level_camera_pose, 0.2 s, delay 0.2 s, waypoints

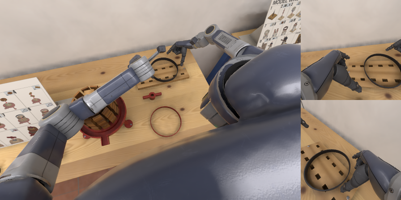R 146 610 559, -31 91 -26, -64 0 77, 72, tips 15 -12 123, 15 106 124, 6 44 74, -10 40 66, -21 39 60. L -28 541 426, 28 93 24, 61 2 -79, 71, tips 16 13 123, 15 -104 124, 6 -44 75, -10 -41 66, -22 -39 60. Base. Head -30 65. Camera 679, 0 91 42, 100 0 0
R536652390469591474436500577072t500500500i500500500m500500500r500500500l500500500 L493635357528593524561502421071t500500500i500500500m500500500r500500500l500500500 B500500500 E500500

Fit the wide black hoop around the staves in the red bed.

R536652390470592474435500576072 L504650363531592526564500423071i500498499l501500499
